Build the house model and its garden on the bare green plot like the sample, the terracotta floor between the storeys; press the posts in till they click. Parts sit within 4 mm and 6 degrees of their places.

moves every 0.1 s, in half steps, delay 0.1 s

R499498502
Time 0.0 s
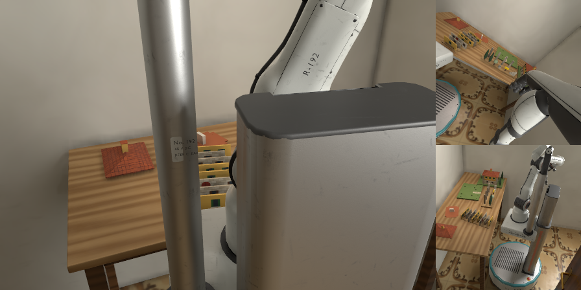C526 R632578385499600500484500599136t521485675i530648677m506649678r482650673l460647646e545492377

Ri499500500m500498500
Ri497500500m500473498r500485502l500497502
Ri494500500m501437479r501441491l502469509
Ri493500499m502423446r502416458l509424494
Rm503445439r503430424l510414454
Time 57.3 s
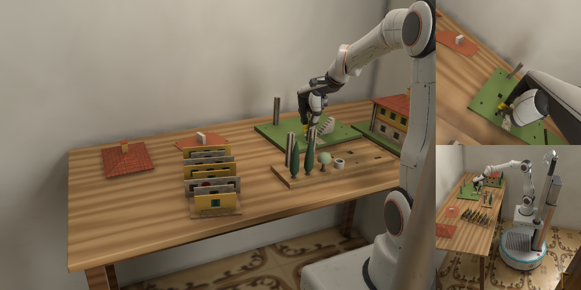C526 R572632541500600500461500592000t521554676i523578678m509564589r486561580l469560572e593529417

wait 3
R500498497502502501500
R501500496503504503500
R501500496504504501500
R502502494504504501500
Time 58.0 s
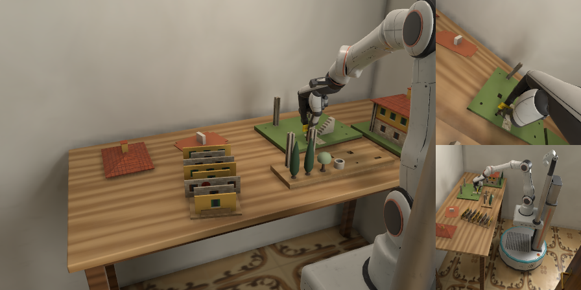C526 R572632541499600501462499593000t521554676i523578678m509564589r486561580l469560572e593529416

R501502496504504501500
R501504496503504503500
R501506496503504503500
R503508497
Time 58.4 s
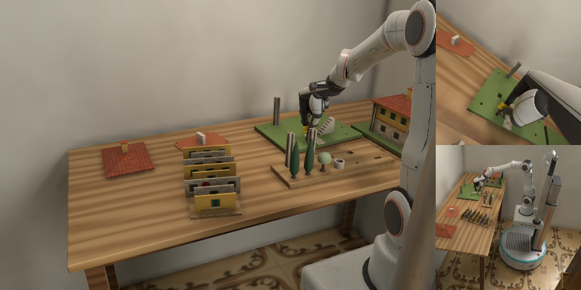C526 R572633540498600504465496594000t521554676i523578678m509564589r486561580l469560572e593528414

R501510498
R501510498
R500510497
R500510497
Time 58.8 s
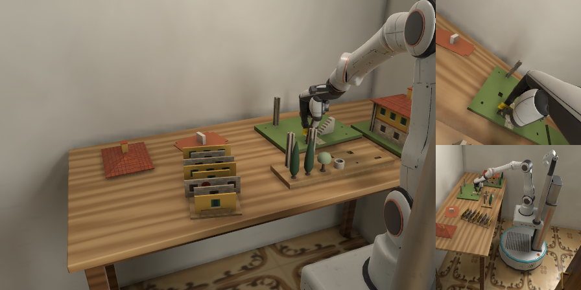C526 R572636540497600504466495594000t521554676i523578678m509564589r486561580l469560572e594528415

R500510500
R500508500
R501504498
hold
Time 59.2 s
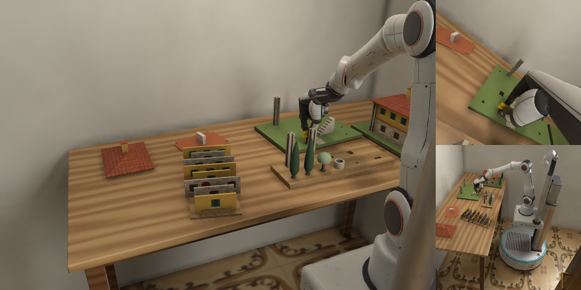C526 R572638540497600504466495594000t521554676i523578678m509564589r486561580l469560572e593529416

R501500498
hold
Rt502509498
hold
Rt501505499i501495499
Rt500500499i500499500
Rt500499500i500501500
Rt500498500i500501500
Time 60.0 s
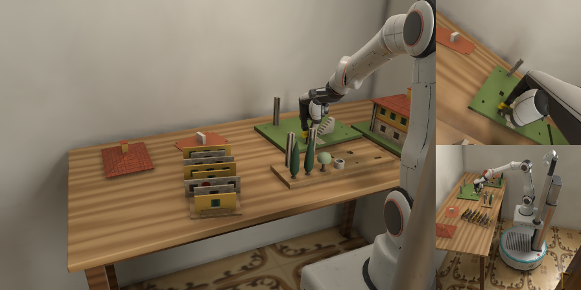C526 R572638540497600505466495594000t521553676i523579679m509564589r486561580l469560572e593529416

Rt500498500i500502500
Rt500497500i499503500
Rt500492500i498510499m500498504r500497504l501497503
Rt500487500i498514499m500499505r500496505l500498504
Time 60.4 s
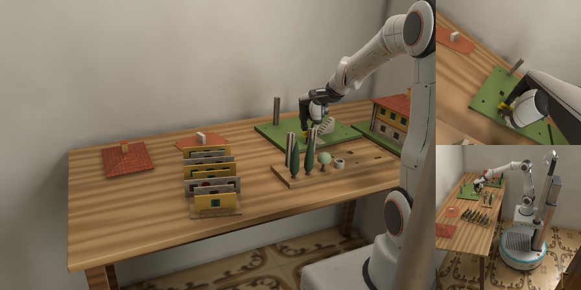C526 R572638540497600504466495594001t521550677i523581678m509564589r486561580l469559572e593529416

Rt500484500i499517500m500498511r500497509l501497508
Rt500490500m500501507l500500505
Rt500495500m499501506l501499503
Rm499500503r500500503l501500502
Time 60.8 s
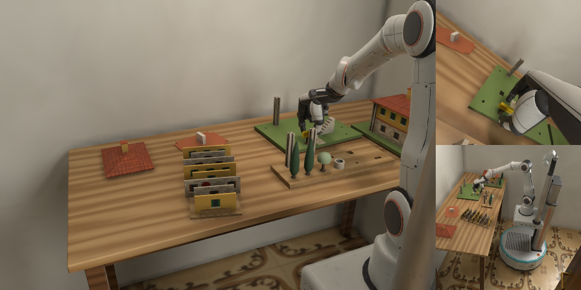C526 R572638540497600504466495594025t521534677i521599678m509563600r486557589l469556580e593529416

Rm500500503r500500503l501500502
Rm500500503r500500503l500500502
Rm500500503r500500503l500500503
hold
hold
